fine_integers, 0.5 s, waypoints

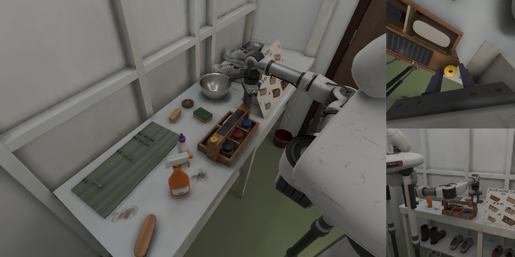R 655 -359 138, 0 -1 -100, 79 -62 1, 39. Base. Camera 205 398 795, 53 -47 -70, -68 -73 -3
65505,-35862,13769,28170,13661,-21,3895,0,0,0

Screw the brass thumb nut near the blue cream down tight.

65503,-35887,13773,17025,26320,-47,3895,12,-15,-4
